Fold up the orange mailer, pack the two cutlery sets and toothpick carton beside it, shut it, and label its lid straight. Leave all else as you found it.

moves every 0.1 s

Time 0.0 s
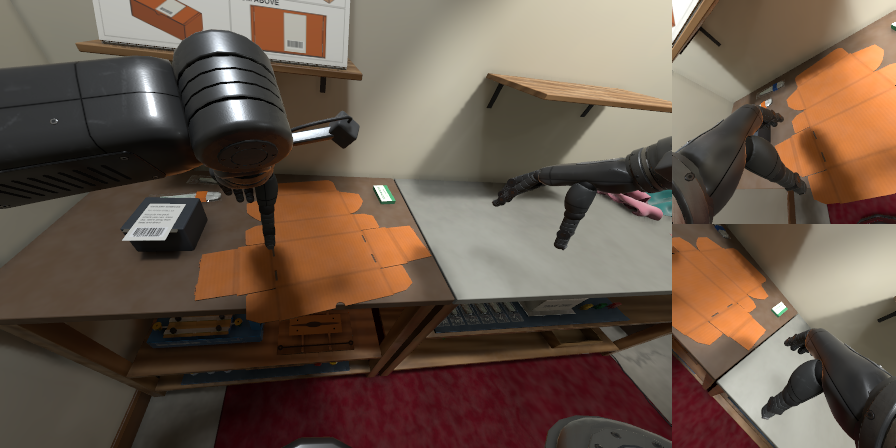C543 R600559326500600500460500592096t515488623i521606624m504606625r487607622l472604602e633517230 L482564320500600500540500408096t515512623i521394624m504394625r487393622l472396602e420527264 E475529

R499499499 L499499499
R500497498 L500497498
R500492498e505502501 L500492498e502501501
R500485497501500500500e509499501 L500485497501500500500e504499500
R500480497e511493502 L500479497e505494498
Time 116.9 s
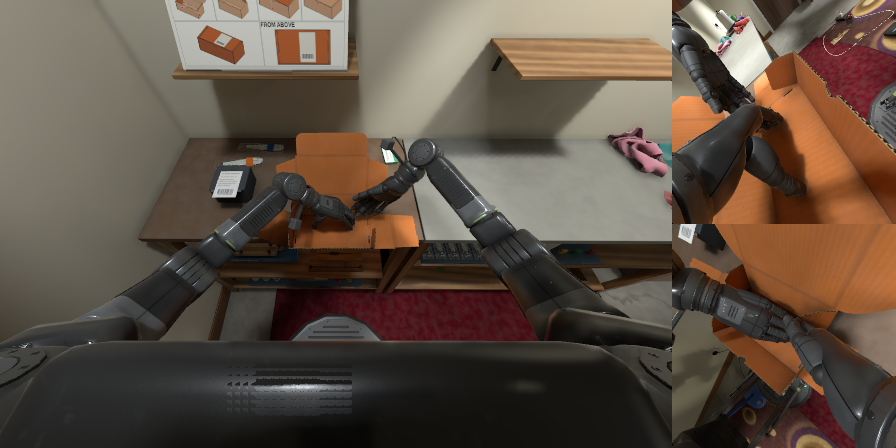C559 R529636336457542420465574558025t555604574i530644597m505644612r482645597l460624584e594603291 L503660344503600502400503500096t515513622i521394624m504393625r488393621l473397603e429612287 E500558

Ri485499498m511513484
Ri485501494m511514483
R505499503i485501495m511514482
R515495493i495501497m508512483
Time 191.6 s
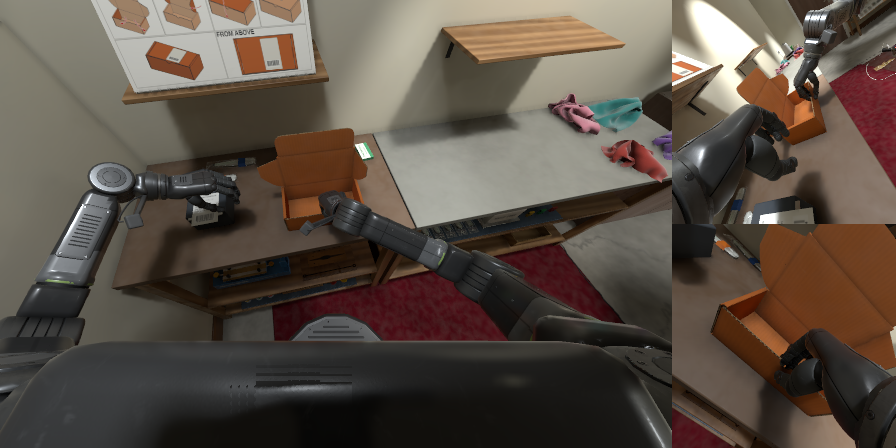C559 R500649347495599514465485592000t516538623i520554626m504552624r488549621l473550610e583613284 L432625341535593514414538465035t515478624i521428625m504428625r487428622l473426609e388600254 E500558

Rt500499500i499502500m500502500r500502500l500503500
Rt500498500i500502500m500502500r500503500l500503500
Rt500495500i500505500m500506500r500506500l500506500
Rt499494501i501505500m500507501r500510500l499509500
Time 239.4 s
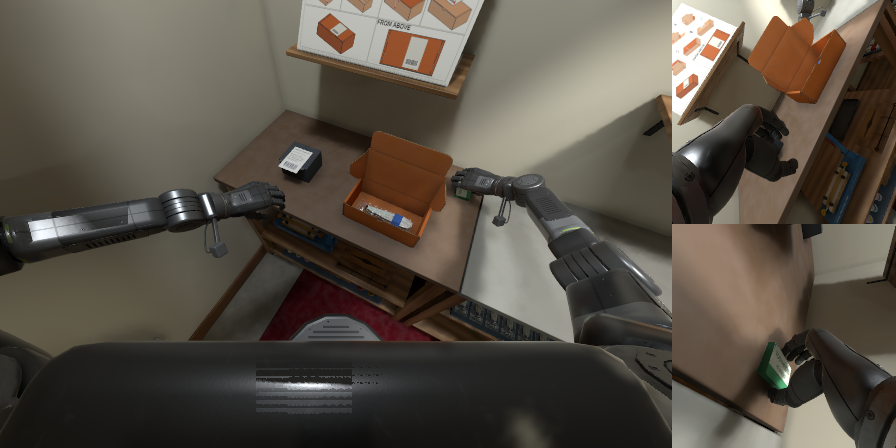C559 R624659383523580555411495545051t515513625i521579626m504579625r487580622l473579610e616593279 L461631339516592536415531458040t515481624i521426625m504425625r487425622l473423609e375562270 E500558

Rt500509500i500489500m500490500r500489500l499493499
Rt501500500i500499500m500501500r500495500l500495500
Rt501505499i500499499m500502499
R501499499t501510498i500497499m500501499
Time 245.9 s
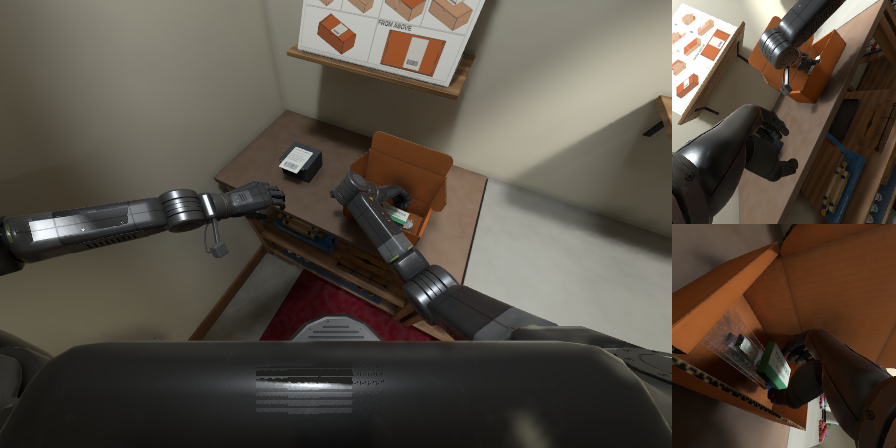C559 R553652351552580470555495583058t515510624i521583626m504582626r487583622l472584609e557620278 L461631339516592536415531458040t515481624i521426625m504425625r487425622l473423609e376562271 E500558

R501498500m500503500r500503500l500503500
Rl500502500
hold
R501495499m501501500
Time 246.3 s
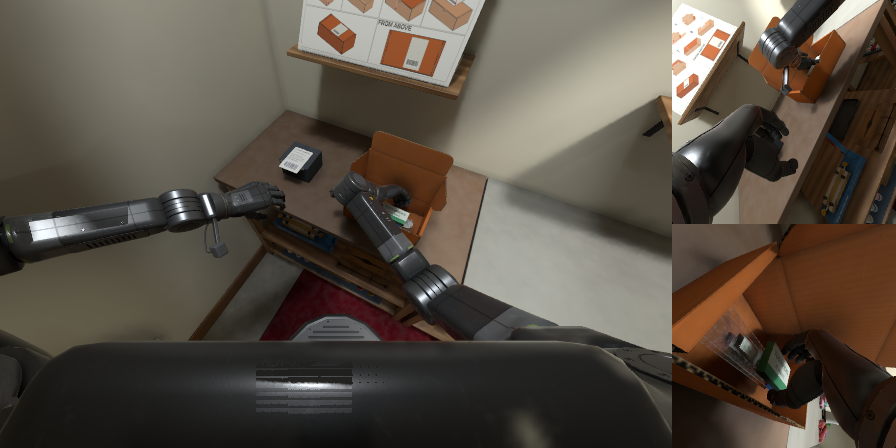C559 R553651351552580470555495583060t515509624i521584626m504584625r487585622l472587609e557620279 L461631339516592536415531458040t515481624i521426625m504425625r487425622l473423609e376562270 E500558

R500480497
R499465494500499500500
R495460484500493500500
R493467475500487500500t500501500m499500500l500499500
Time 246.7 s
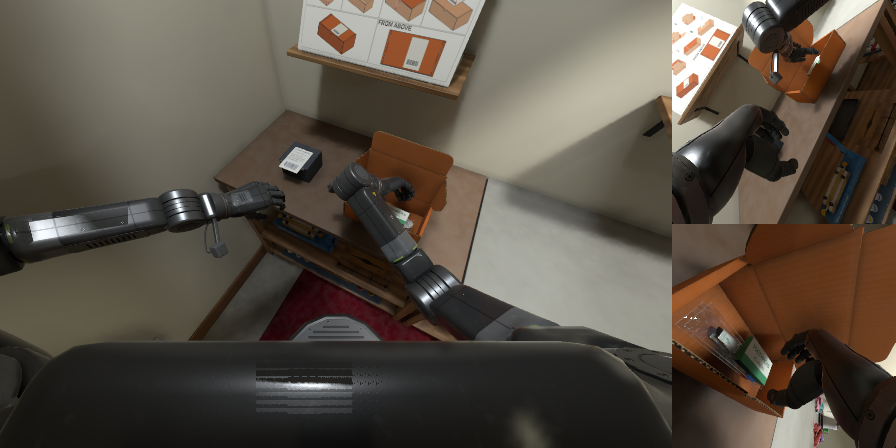C559 R552638347554580474549495587060t515509624i521584626m505585625r487585622l472587609e558620278 L461631339516592536415531458040t515481624i521426625m504425625r487425622l473423609e376562270 E500558

R495480477500483502500t500506500i500498500m499499500
R498489485501482504500t500502500m500498500r500499500l500498500
R500495491501482505500t500506500i500497500l500499500
R500496493501482505500t500499500i500499500m500498500r500498500l500499500
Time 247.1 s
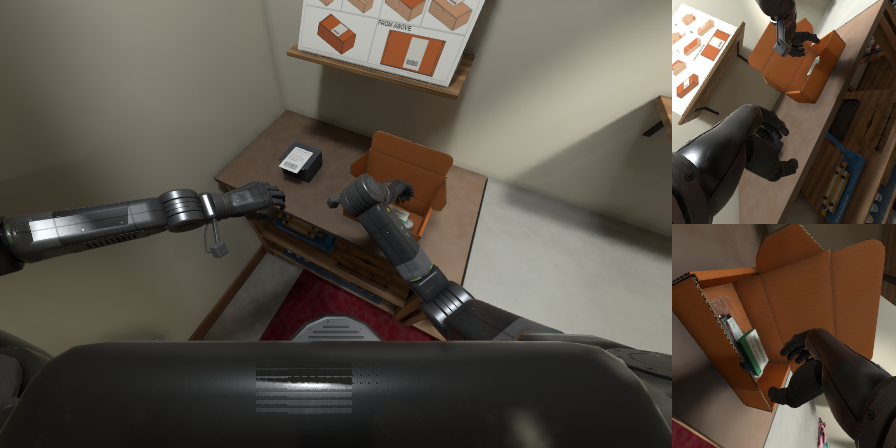C559 R550634342554583490526495597053t515514624i521582626m504583625r487584622l473585609e566624271 L461631339516592536415531458040t515481624i521426625m504425625r487425622l473423609e376562271 E500558

R500497494502482505500
R500497494502482506500t500498500i500499500m500498500r500498500l500499500
R501497494501482506500m500499500l500499500
R501497494501482506500t500501500r500498500l500498500
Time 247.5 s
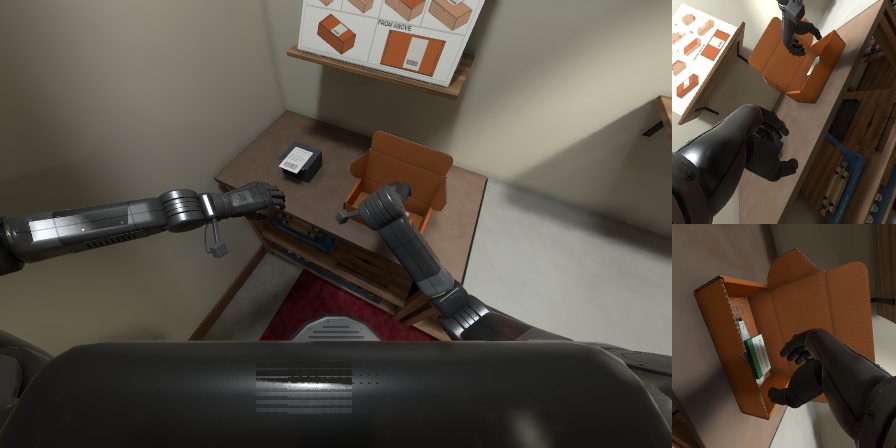C559 R550633341548587505500494600054t515512624i521581626m504581625r487582622l473584609e575626264 L461631339516592536415531458040t515481624i521426625m504425625r487425622l473423609e376562271 E500558

R501498494502482506500t500505500i500498500m500499500l500499500
R501498494502482506500t500502500m500498500l500499500
R502498494502483506500t500506500i500496500m500498500r500499500
R502498494501482506500t500499500i500499500m500499500r500498500l500498500
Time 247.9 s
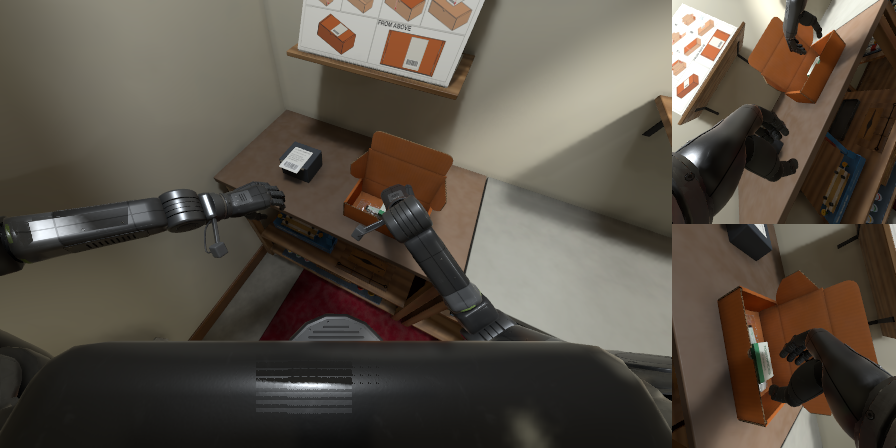C559 R549633339538591519475490596047t515517625i521578626m504579625r487580622l473582609e585626257 L461631339516592536415531458040t515481624i521426625m504425625r487425622l473423609e376562271 E500558

R502497495501482506500t500499500m500499500
R502497495502482506500t500499500i500500499m500498500
R501498494502482506500r500499500l500499500
R501498494502482506500m500499500r500498500l500499500e534485488
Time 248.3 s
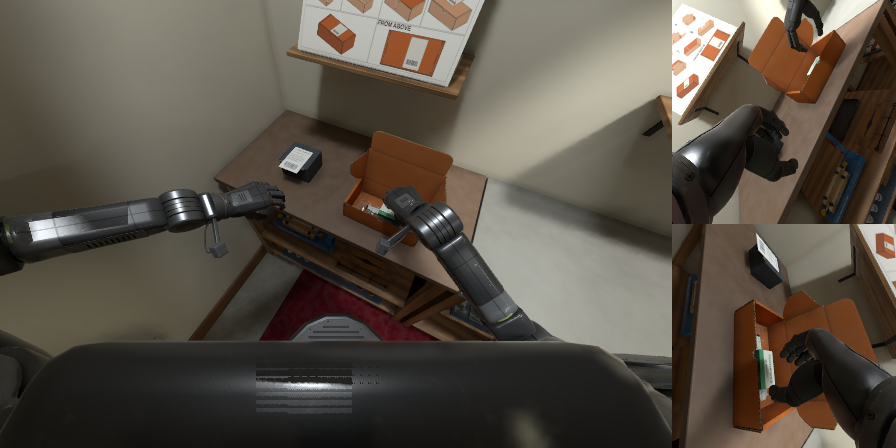C559 R549632337524593529452486587047t515516625i521578625m504578625r487579622l473580609e597622251 L461631339516592536415531458040t515481624i521426625m504425625r487425622l473423609e376562271 E500558

R502498495501482506500t500505499i500497500l500499500
R502498495501482507500t500502500i500498501m500498500l500498500
R502498495502482507500t500506499i500498500
R501499495502482506500t500500501i500499500m500498500r500499500l500498500
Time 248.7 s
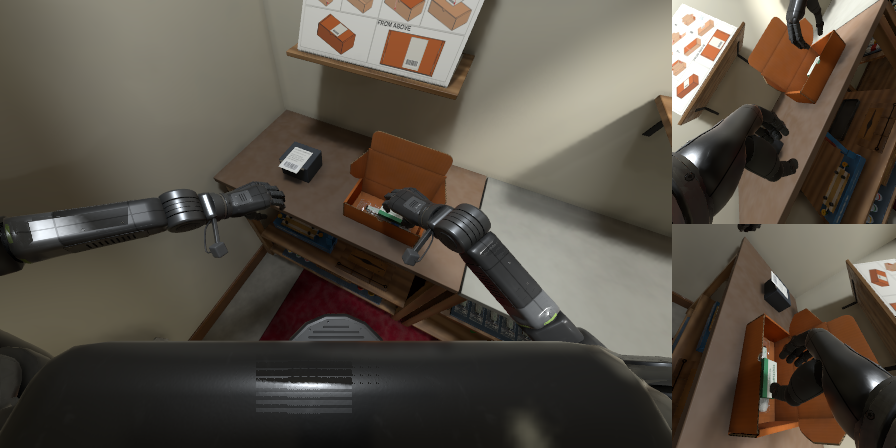C559 R548631335508593536433479571040t515520624i521575625m504576625r487577622l473578609e611614247 L461631339516592536415531458040t515481624i521426625m504425625r487425622l473423609e376562271 E500558

R502498496502482506500t500499500
R501498496501482506500t500499500r500498500l500499500
R501498496501482506500m500499500l500499500
R502498496501484506500
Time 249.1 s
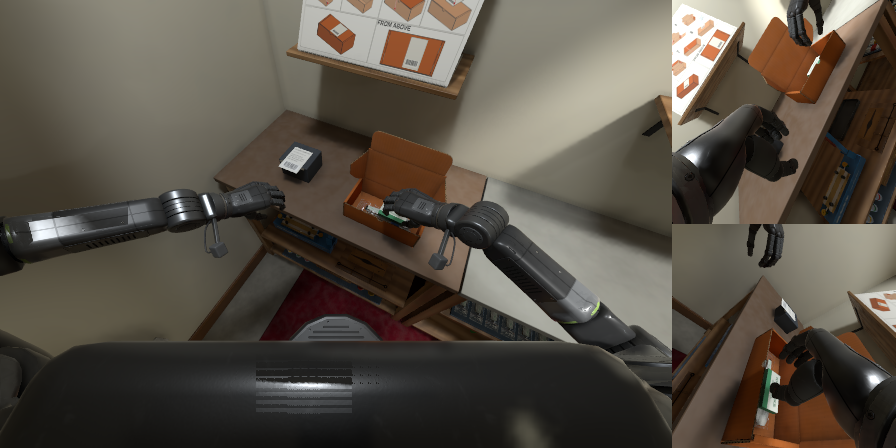C559 R548630333491592537419471551040t515519624i521575625m504575625r487575622l473577609e622603247 L461631339516592536415531458040t515481624i521426625m504425625r487425622l473423609e376562271 E500558

R502499498501491504500
hold
R499500500500499500500
hold
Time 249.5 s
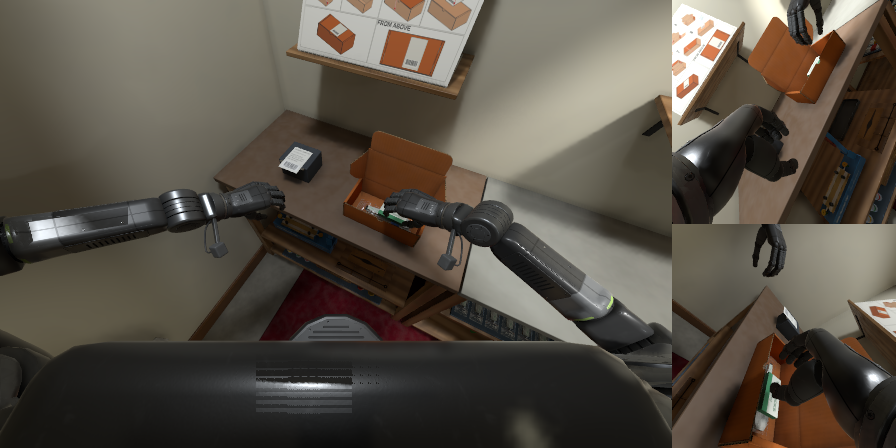C559 R548630333487592537417469546040t515519624i521575625m504574625r487575622l473577609e626599247 L461631339516592536415531458040t515481624i521426625m504425625r487425622l473423609e376562271 E500558

R500499500
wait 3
R501500501
hold
hold
R500500500
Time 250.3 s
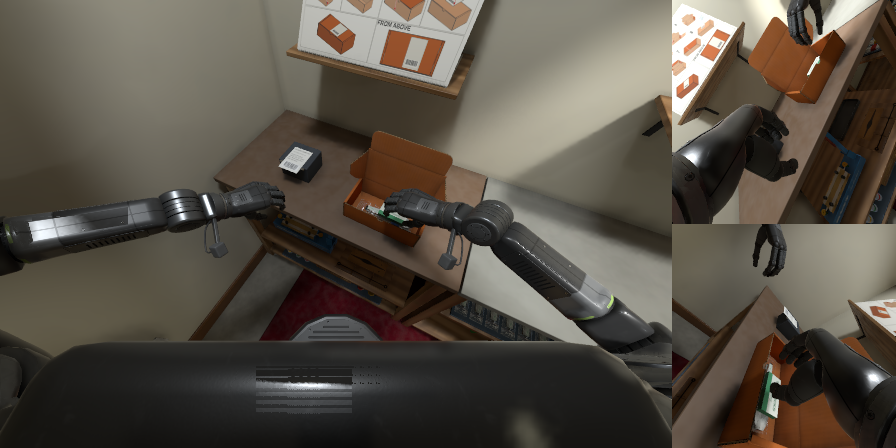C559 R548631333487592537417469546040t515519624i521575625m504574625r487575622l473577609e626599247 L461631339516592536415531458040t515481624i521426625m504425625r487425622l473423609e376562271 E500558

B500501496
B500505484
B501510469
B501514455
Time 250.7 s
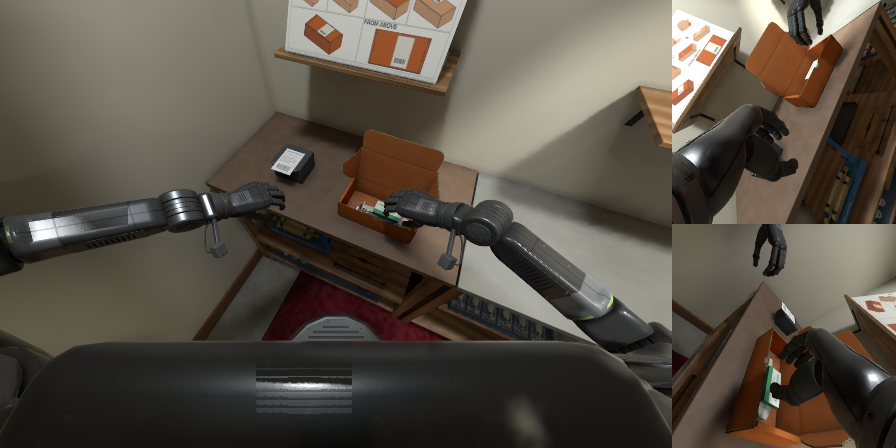C559 R548631333487592537417469546040t515519624i521575625m504574625r487575622l473577609e625599249 L461631339516592536415531458040t515481624i521426625m504425625r487425622l473423609e375562269 E500558

B501517444
B502519435
B503521430
B503522428
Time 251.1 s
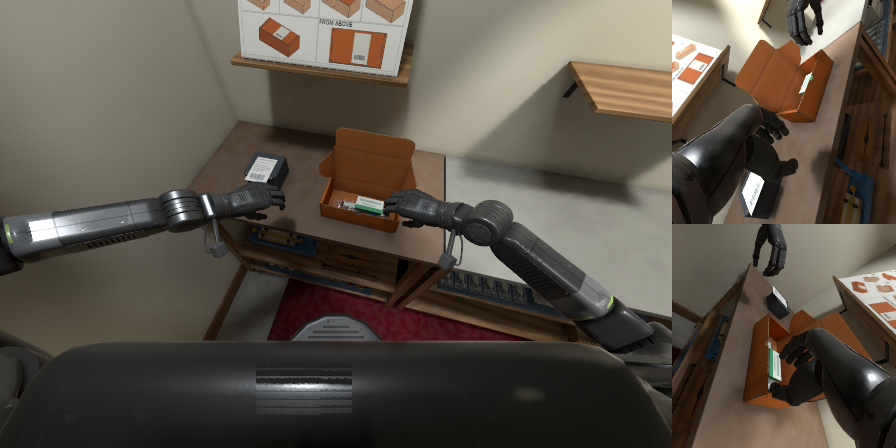C559 R548631333487592537417469546040t515519624i521575625m504574625r487575622l473577609e626599251 L461631339516592536415531458040t515481624i521426625m504425625r487425622l473423609e376562267 E500558

B502521431
B502518439
B501515448
B501511461
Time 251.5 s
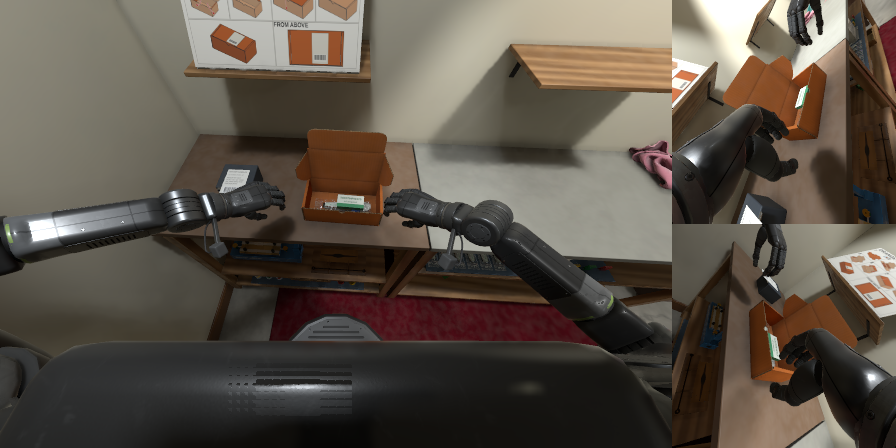C559 R548631333487592537417470546040t515519624i521575625m504574625r487575622l473577609e627599249 L461631339516592536415531458040t515481624i521426625m504425625r487425622l473423609e376562269 E500558

B500507475
hold
hold
hold
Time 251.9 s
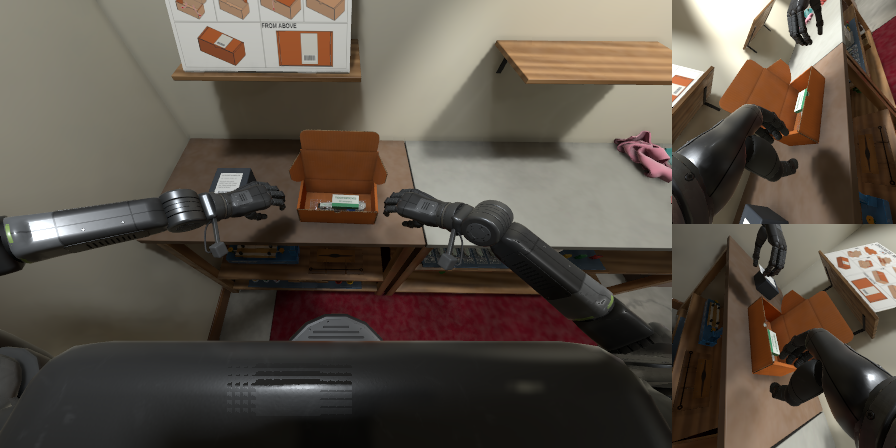C559 R548631333487592537417469546040t515519624i521575625m504574625r487575622l473577609e626599247 L461631339516592536415531458040t515481624i521426625m504425625r487425622l473423609e376562271 E500558

hold
hold
hold
hold
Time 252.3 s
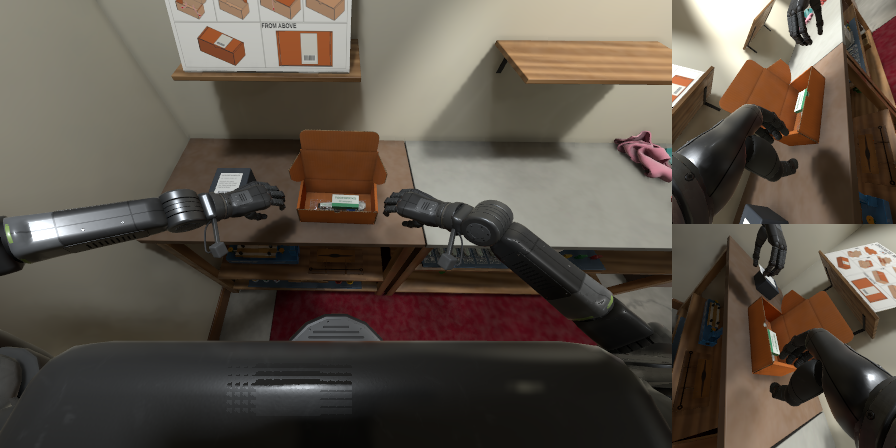C559 R548631333487592537417469546040t515519624i521575625m504574625r487575622l473577609e626599247 L461631339516592536415531458040t515481624i521426625m504425625r487425622l473423609e376562271 E500558

Le501492505
Le502488508
Le502487508
hold
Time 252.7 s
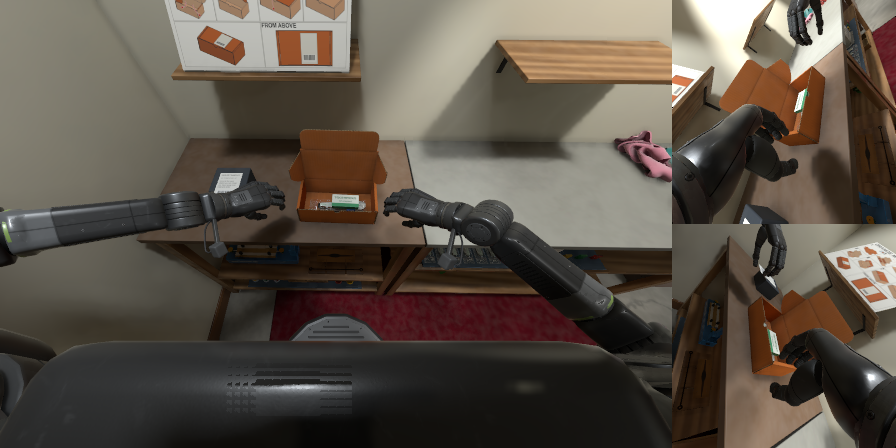C559 R548631333487592537417469546040t515519624i521575625m504574625r487575622l473577609e626599247 L461631339516592536415531458040t515481624i521426625m504425625r487425622l473423609e376558273 E500558

Le502490506
hold
Le502490506
hold
